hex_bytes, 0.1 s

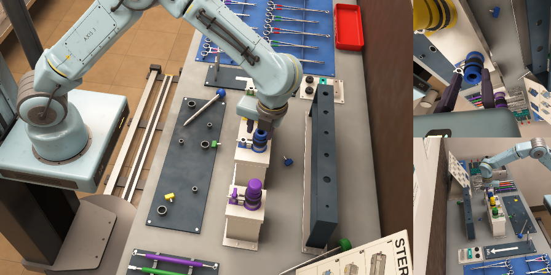R 145 740 616, 1 100 2, 90 0 -43, 38. Base. Camera 917, 0 77 63, 100 0 0

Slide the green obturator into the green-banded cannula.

8088057FE80080080078B800800800
